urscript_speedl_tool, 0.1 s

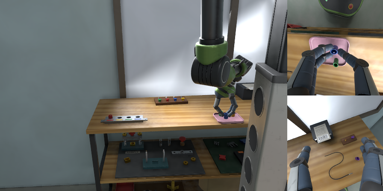R 676 292 1115, 19 71 68, 96 0 -27, 126, tips 0 -75 146, 12 74 147, -12 74 147. L 378 451 966, 12 99 0, -99 12 4, 10, tips 0 14 146, 12 -13 147, -12 -12 147. Base. Camera 494, -1 34 94, 100 3 0

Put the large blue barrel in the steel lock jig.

speedl(in_tool([0.000, 0.000, 0.000, 0.00, 0.00, 0.00]), a=5) # right
rq_move(0) # right
set_thumb([0.000, 0.000, 0.000]) # right
set_index([0.000, 0.000, 0.000]) # right
set_middle([0.000, 0.000, 0.000]) # right
speedl(in_tool([-0.040, 0.073, -0.153, 0.08, -0.18, 0.02]), a=5) # left
rq_move(255) # left
set_thumb([0.000, 0.000, 0.000]) # left
set_index([0.000, 0.000, 0.000]) # left
set_middle([0.000, 0.000, 0.000]) # left
set_base([0.000, 0.000, 0.00])
